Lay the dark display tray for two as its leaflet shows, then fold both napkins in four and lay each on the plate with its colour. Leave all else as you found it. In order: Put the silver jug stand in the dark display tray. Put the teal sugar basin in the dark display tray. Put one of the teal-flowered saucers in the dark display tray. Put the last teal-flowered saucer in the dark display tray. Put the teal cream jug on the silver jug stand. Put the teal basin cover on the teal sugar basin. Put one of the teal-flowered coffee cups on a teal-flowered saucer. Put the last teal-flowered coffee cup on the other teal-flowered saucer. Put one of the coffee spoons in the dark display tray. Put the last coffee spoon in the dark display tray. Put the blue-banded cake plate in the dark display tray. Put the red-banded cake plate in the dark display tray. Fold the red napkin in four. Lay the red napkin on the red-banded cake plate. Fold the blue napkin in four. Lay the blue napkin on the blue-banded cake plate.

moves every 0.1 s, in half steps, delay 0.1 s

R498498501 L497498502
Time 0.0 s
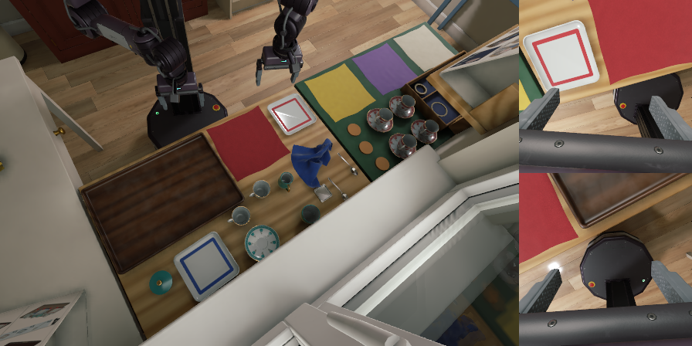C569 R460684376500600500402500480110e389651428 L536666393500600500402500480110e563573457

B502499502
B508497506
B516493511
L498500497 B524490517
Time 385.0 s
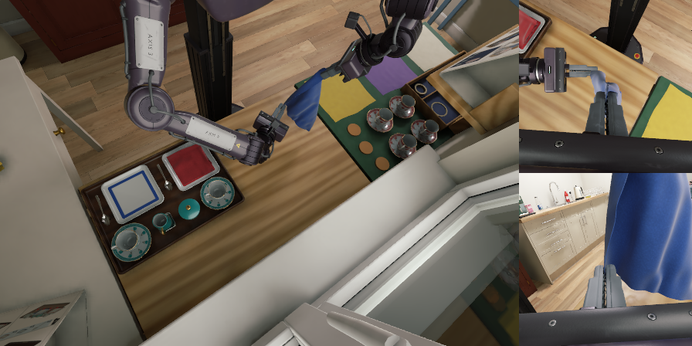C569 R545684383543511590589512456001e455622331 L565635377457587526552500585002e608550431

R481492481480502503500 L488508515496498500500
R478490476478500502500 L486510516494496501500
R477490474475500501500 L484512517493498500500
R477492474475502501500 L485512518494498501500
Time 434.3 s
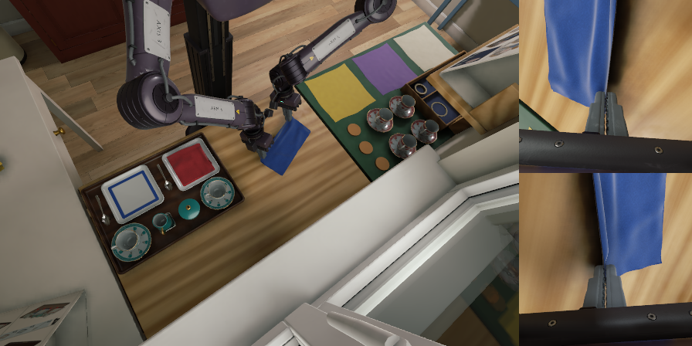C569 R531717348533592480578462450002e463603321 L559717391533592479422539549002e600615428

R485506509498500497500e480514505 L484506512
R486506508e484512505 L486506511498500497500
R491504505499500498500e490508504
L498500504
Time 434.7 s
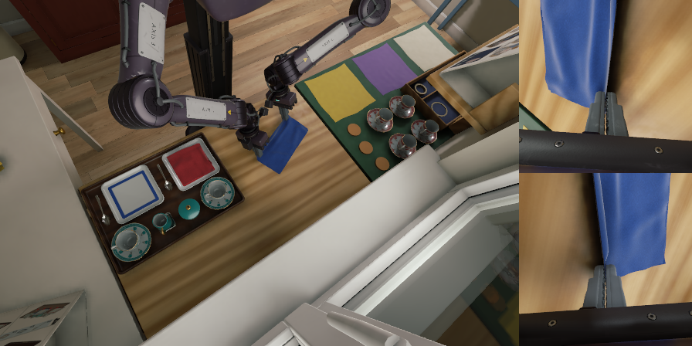C569 R528719350534592479577460451002e458606322 L556719393534591478423541549002e598618427

R501498502
hold
hold
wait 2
R502498503
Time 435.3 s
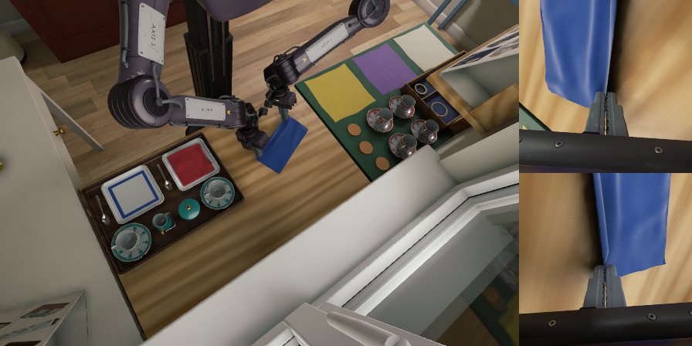C569 R528719350535591479577460451002e458606323 L556719393535591478423541549002e598619427

hold
hold
hold
R499498503500500500510 L498498504500500500510
R498498504
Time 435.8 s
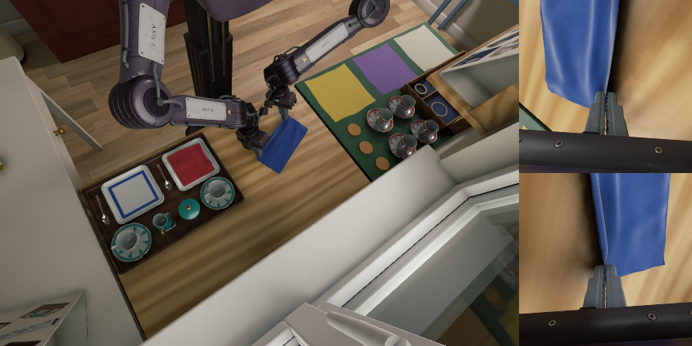C569 R529719350534591479577460451002e458606323 L556719393535591478423541549002e598619427

R495498503 L495498503
R493498504497500499516 L495498503500500500516
L496498505
R496498505500500500500 L496498505
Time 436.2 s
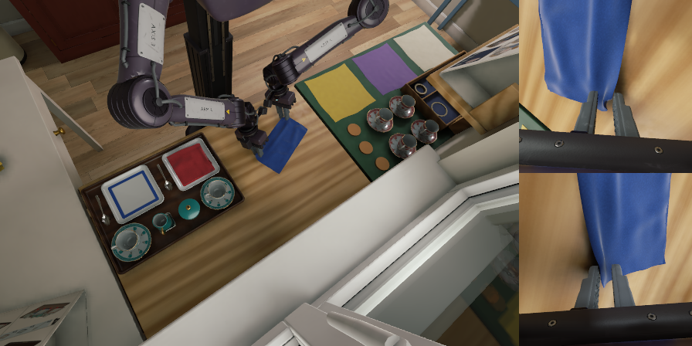C569 R528718350535591478577459451018e458606323 L555718394534591478423541549018e597619427

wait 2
R499498503
hold
R499498503500500500503 L499496503500500500503
R496490505 L498490504
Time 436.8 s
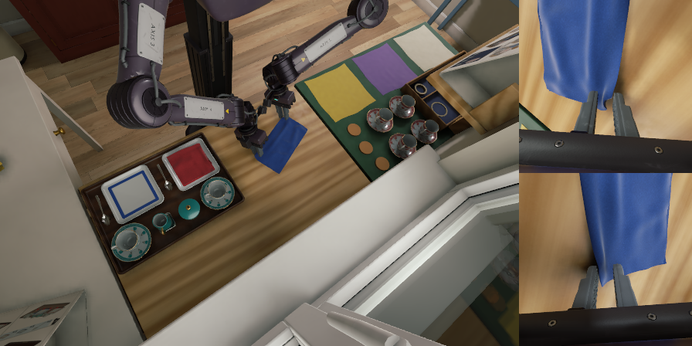C569 R527718351535591478577459451018e457606323 L555718394534591478423541549018e597620427

R494482506500500500504 L494482506500500500504
R491478505 L490476506
R491476508500500500506 L490476506
R493474507500502500500 L496476505500502500500
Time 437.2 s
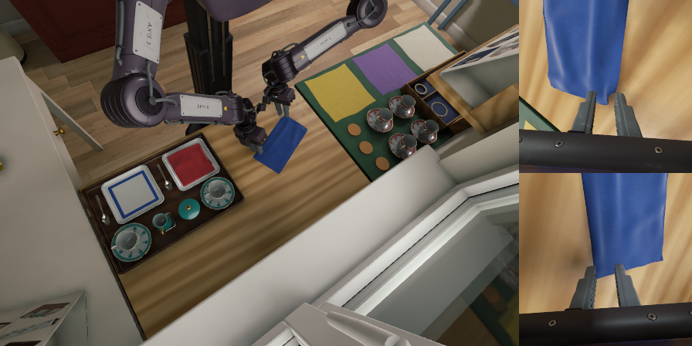C569 R526715352535591478577459451024e455605322 L553714395534591478423540549022e597620428

R496474505502504503503 L502474499501504502505
R499476510508512505500 L508474490504512507500e531462500
R498476513512518509500 L516476483507520512500e545442505
R498476515513520510500 L520476479509524515500
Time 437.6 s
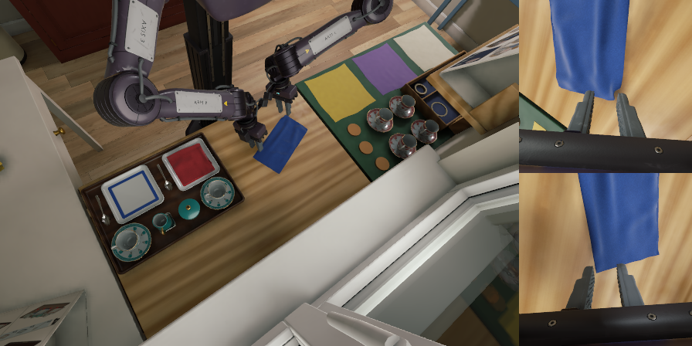C569 R525709353531593480575463445027e453603322 L554709393529593478425537555027e600617429

R499476514513522510505 L521476480509524515505
R500476512513522510500 L520476479507524515500
R500476512513522510500 L520476479507524515500
R502478511511522510500 L519478477508524514500
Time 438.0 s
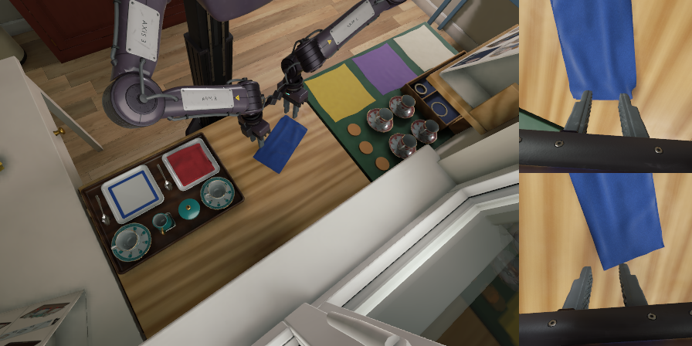C569 R525704355521597486567475430032e455605322 L559704388515597480433525570032e609605432

R502482511510522508504 L519482477507524512504
R504488514509524504500 L515486474506526510500
R506492517507528500500 L510490475504526507500
R507494519506528499500e515508502 L507492477503528505500
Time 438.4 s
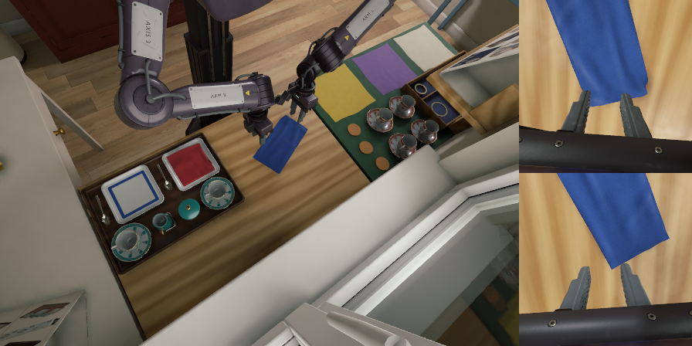C569 R526701358515598490554484417036e459606322 L563701382503599484446515583036e613599435

R506494517506526499500e514504501 L507494477503528505500
R508492516508526498500 L509494476504528507500
R508492516508526498504 L508494474504528507504e496482482
R508494516506526499500 L508494474503528505500
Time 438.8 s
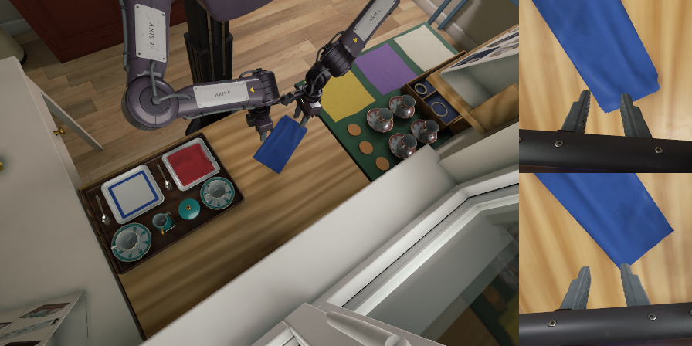C569 R528699361514599493535488407036e461607323 L564699377495599487465511593036e613596434

R508496516506528499505 L509494476503528505505
R508496516506528499500 L509494476503528505500
R508494516506526499500 L509494476503528505500
R510494517505526497500 L505494478505528504500
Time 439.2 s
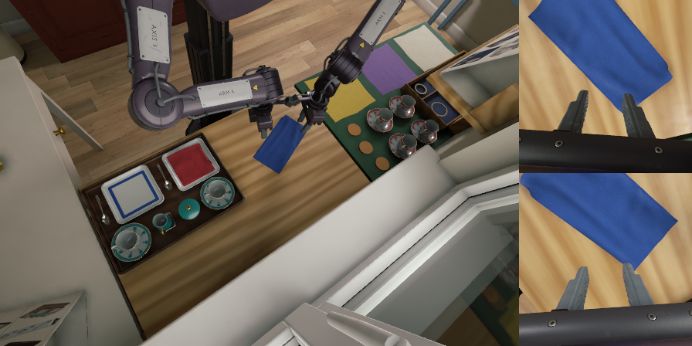C569 R530699365514599495515492401041e463610324 L566698371489599491486507599041e612592430

R511496514505528497500 L504496479505528504500
R513498513503530498500 L497498480504528502500
R515496512502530496503 L494498483503528501503
R515498512502528496500 L495496484503528501500
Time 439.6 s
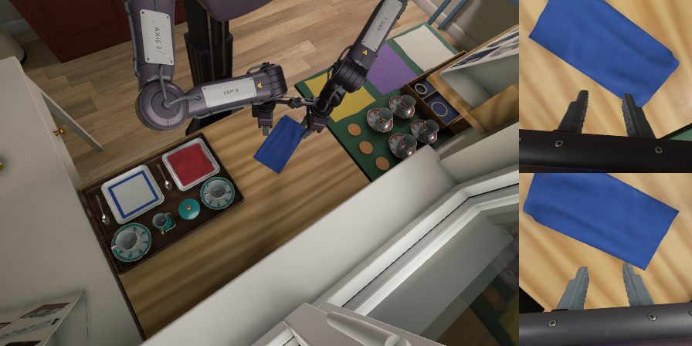C569 R533698368515599495493496400041e465612326 L567698366485599497507504600041e609591424

R516498511501528497500 L495496484504530502500
R519496512501530497500e526508508 L493498485504530502500
R517498513502530496504e523508507 L493498485501530502504
R516498511502528496500 L495498484501528502500e476488468
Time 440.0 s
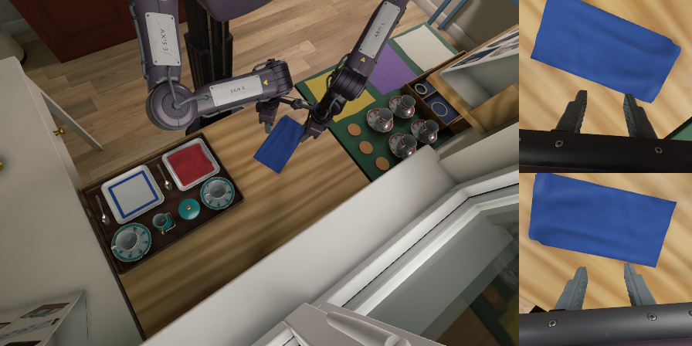C569 R537697370516598492471497404045e469615328 L566698362484599503529502596046e605589418

R516498511501528497500 L495498484503528501500
R515498512501528497500 L494496483504530502500
R515498512502526496500 L493498485504528502500
R509498506502516499500 L496498490
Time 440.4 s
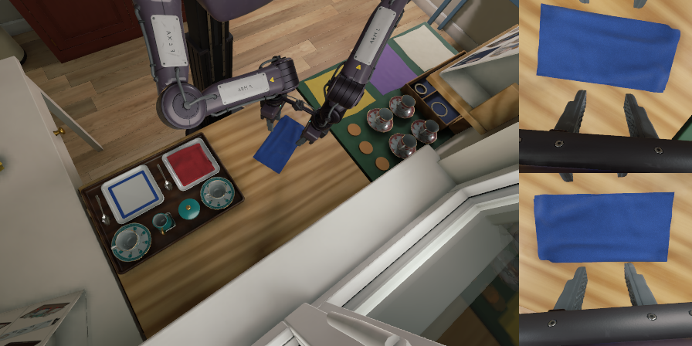C569 R540697372517598490451500413045e473618330 L565697358483598509550500587045e599587411

R503498505500506500500 L497498499500504500500
hold
hold
hold
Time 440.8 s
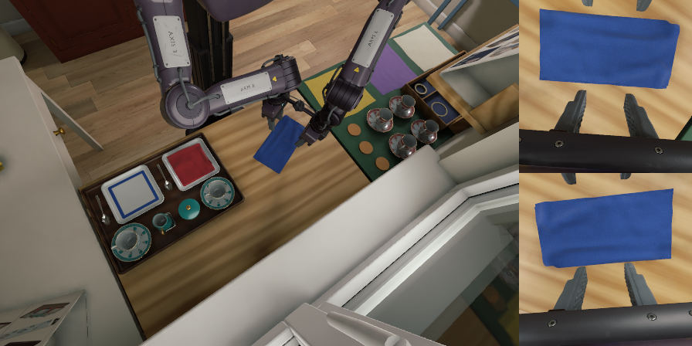C569 R541697372516598490447500415045e475619331 L564697357484598510554500584045e597587409

hold
R497500499
hold
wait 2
R498508501 L498508504
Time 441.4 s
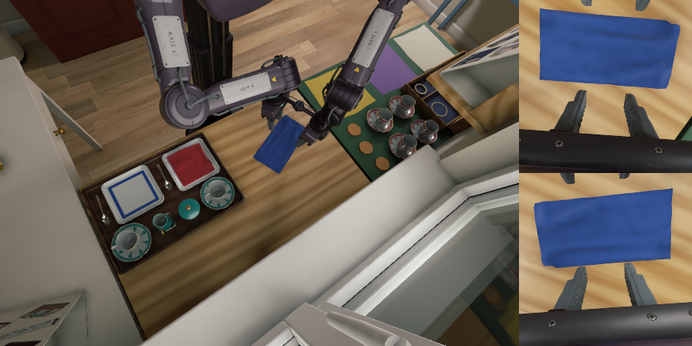C569 R541697372516598490447500415045e475618331 L564697357484598510553500584045e597587409

R500518500500500500503 L493520507
R502528499 L489530509
R504534500 L486534508500502500503
R504538500500502500500 L485538509
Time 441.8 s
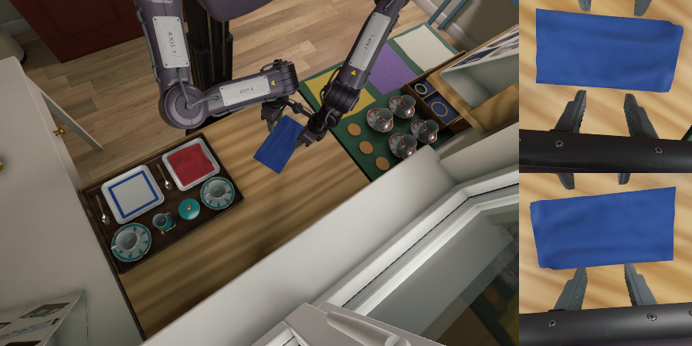C569 R541701372516598490447500415045e474620332 L563701358484598510554500584045e596590408

R503536501 L485538509
R502534499 L489536509
R502532499 L493532507
R501532502 L496532505
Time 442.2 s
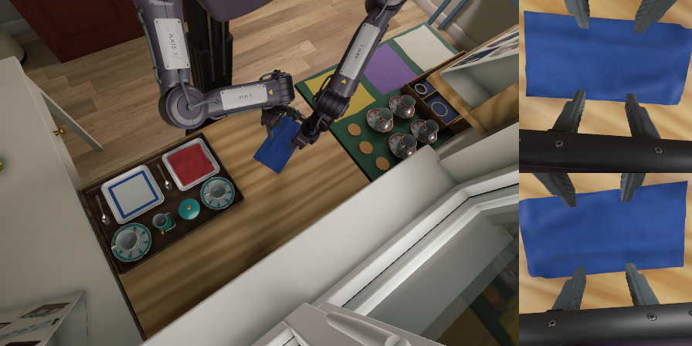C569 R542710371516598490446500416048e473622333 L560710360484598511554500584048e593595408

R501530502e507502503 L496530505
R501528502 L497526502
R503522501 L498524504
R499518503 L499518503
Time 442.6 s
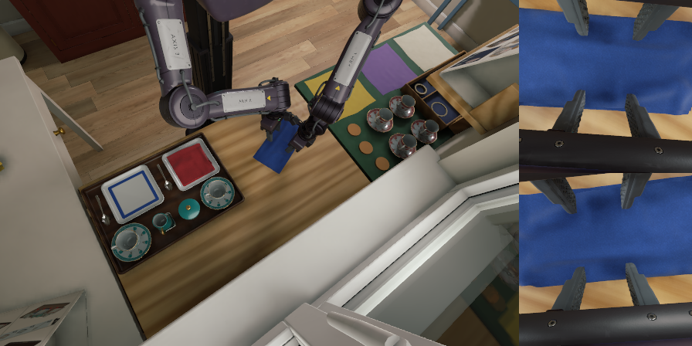C569 R543717371516598490446500416048e474623334 L560717360484598511554500584048e591600407

R500512500 L499512503
R498510501 L499508503
R499508503 L499508503499500498497
R499506503
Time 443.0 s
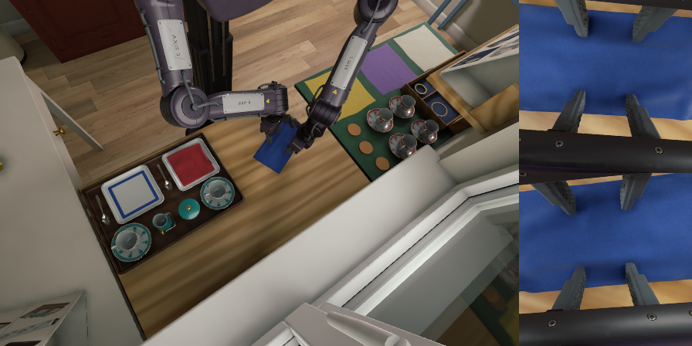C569 R543720371516598490446500416048e474624335 L560720360484598511554500584048e589602407

L499502503500500500500
L498504501500500500496
hold
L499502503500500500503
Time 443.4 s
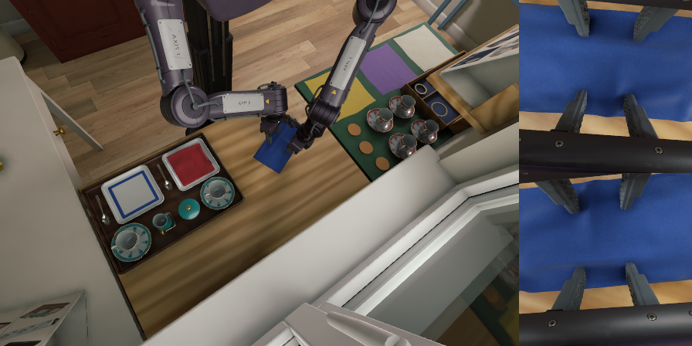C569 R543721371516598490446500416048e474624335 L560721360484598510554500584044e589602406

hold
hold
R498502501500500500496 L499502503500500500496
hold
hold
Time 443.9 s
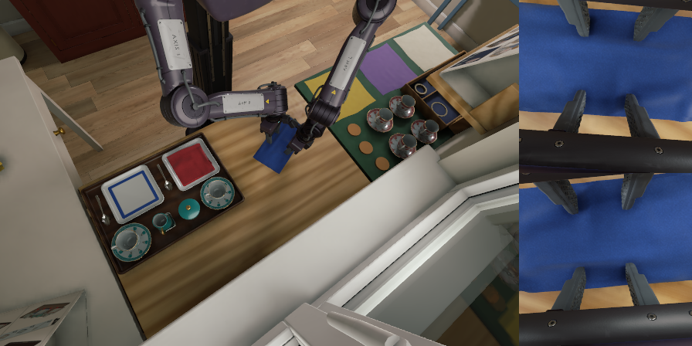C569 R543721371516598490446500416048e474625335 L560721360484598510554500584047e589602407

L499502503500500500493
hold
R498502501500500500497
hold
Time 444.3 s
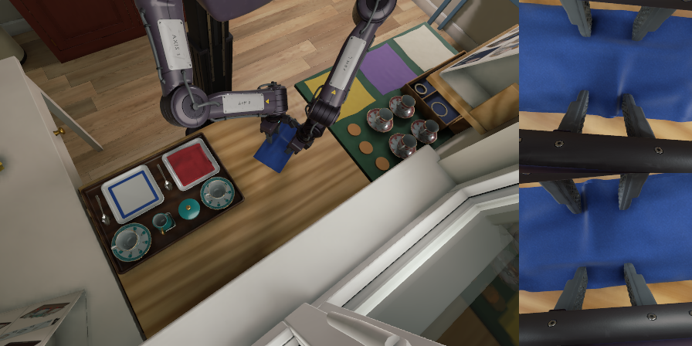C569 R543721371516598490446500416041e474625335 L560721360484598510555500584040e589602406

hold
R498502501500500500497 L499502503500500500496
hold
hold
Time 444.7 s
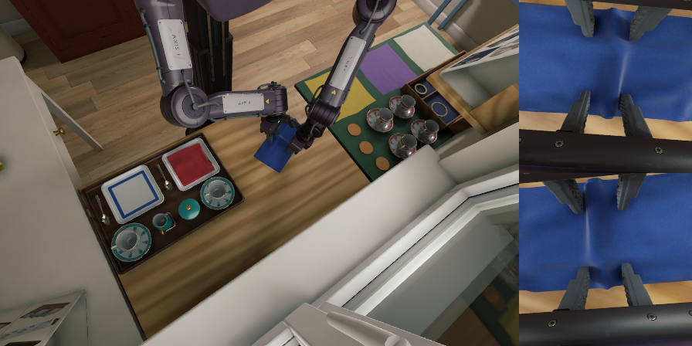C569 R543721371516598490446500416038e474625335 L560721360484598510555500584037e589602406

hold
R498502501500500500496 L500502504500500500496
hold
L499502503500500500497
L499502503500500500490
